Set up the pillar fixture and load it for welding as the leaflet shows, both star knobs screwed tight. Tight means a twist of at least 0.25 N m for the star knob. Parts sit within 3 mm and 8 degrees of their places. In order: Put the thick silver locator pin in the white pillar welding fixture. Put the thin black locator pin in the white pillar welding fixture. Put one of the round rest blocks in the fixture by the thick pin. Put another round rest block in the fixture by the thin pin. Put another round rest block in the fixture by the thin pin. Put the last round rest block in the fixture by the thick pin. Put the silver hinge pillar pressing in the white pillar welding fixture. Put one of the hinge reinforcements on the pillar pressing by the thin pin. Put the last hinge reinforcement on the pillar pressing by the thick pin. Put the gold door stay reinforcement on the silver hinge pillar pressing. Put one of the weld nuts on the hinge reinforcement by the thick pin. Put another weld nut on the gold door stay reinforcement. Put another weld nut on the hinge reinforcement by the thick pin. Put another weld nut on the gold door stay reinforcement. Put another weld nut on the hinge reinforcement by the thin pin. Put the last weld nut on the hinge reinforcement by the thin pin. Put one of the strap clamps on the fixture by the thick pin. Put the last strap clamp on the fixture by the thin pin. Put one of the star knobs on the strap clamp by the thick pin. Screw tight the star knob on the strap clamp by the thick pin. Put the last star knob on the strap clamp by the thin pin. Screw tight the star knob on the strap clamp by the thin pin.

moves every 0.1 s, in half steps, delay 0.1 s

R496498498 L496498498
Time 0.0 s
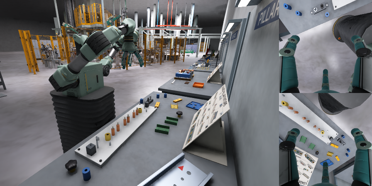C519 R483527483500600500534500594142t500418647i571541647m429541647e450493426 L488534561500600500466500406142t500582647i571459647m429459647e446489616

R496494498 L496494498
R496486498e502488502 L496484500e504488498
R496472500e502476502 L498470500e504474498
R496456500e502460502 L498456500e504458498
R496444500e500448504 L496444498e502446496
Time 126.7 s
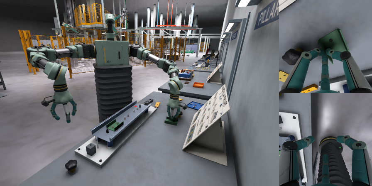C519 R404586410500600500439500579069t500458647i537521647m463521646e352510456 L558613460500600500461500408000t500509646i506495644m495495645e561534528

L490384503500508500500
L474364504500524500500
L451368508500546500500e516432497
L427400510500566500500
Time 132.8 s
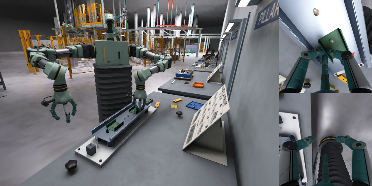C519 R404586410500600500439500579069t500458647i537521647m463521646e352510456 L501600461497600503413496548006t500513646i508494645m492494646e549524511

Lt500513500i511494502m487494501
Lt500509500i510495502m489495501
Li507497501
Li505498500m496497500
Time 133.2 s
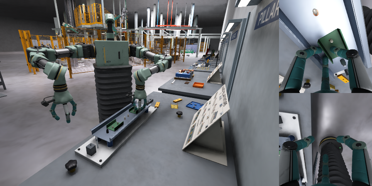C519 R404586410500600500439500579069t500458647i537521647m463521646e352510456 L500599462497600503413496548029t500524646i519489646m481489646e549524511

Li504498500m497497500
Li503498501m497497501
Li502497501m497497501
hold
L504482502
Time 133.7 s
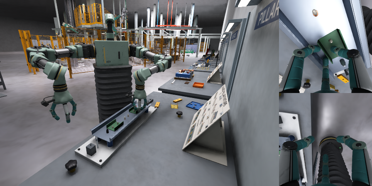C519 R404586410500600500439500579069t500458647i537521647m463521646e352510456 L500599462497600503413496548033t500524646i522488646m479489646e549524511

L504462502m498497501
L523444514500498500500
L546438530500496500500i499500500m501500500
L584448555500492500500i499501500m501501500
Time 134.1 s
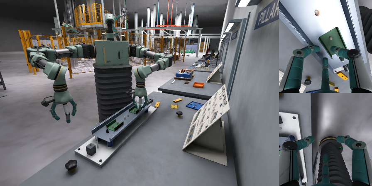C519 R404586410500600500438500579069t500458647i537521647m463521646e352510456 L503593463497600503412496548036t500524646i523486647m477486647e552519512

L615466573500488500500
L636482587500486498500i499501500m501501500
L643494592500486498500
L645496592498486498500
